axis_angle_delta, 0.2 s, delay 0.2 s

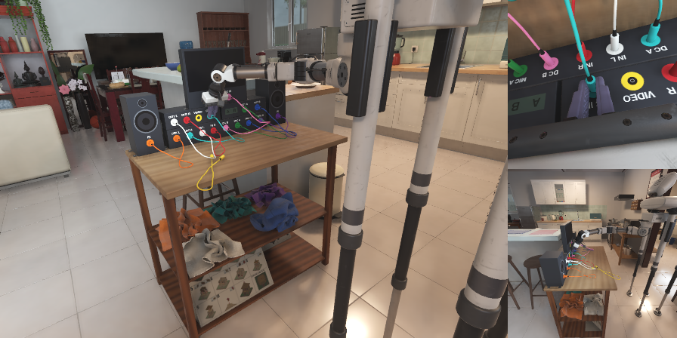R 988 79 928, 52 0 -85, -1 100 0, 12. Base. Camera -242 671 1209, 77 -51 -39, -57 -82 -5

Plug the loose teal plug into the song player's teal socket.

position: 0.0 0.0 0.0; rotation: -0.11 -0.99 -0.03 0.2; gripper: 0.0
base: 0.0 0.0 0.0
